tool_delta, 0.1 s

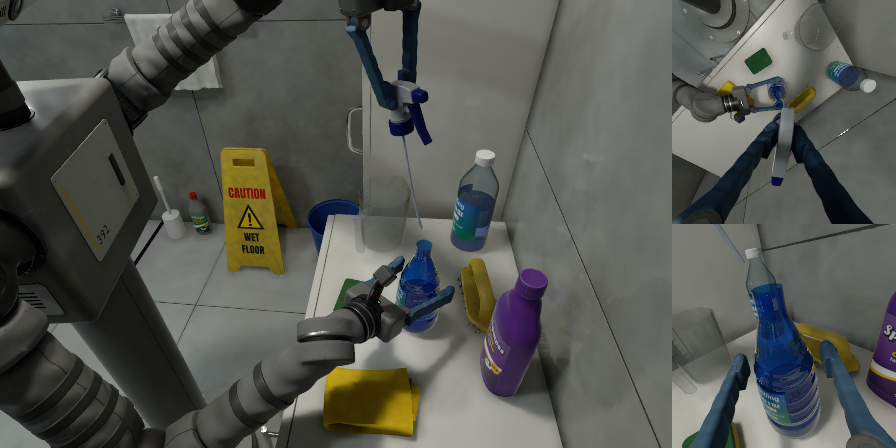R 129 598 523, 68 26 68, 71 0 -70, 95. L 72 255 565, 19 98 -7, 84 -13 53, 14. Camera 711, -3 65 76, 100 5 0

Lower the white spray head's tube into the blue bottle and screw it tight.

R500500500 L486493509501498497486
